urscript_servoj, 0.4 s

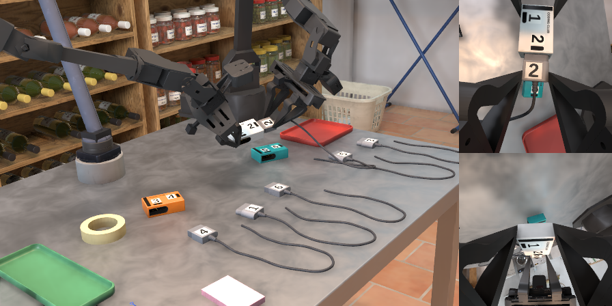R joints 70 37 73 21 32 -1, 241 144 880, 4 66 -75, -84 42 33, 44. L joints 29 10 108 28 81 88, 291 231 898, -47 -26 -84, -84 43 33, 34. Camera 885 -796 1268, -53 77 -35, 83 55 -5
servoj([1.2246, 0.6396, 1.2736, 0.3616, 0.5564, -0.0106]) # right
rq_move(83) # right
servoj([0.5147, 0.1775, 1.8908, 0.4864, 1.4127, 1.5277]) # left
rq_move(125) # left

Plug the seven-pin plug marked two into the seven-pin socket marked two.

servoj([1.2265, 0.6394, 1.2894, 0.3652, 0.5178, -0.0196]) # right
rq_move(97) # right
servoj([0.5241, 0.1595, 1.9079, 0.4880, 1.3835, 1.5523]) # left
rq_move(142) # left
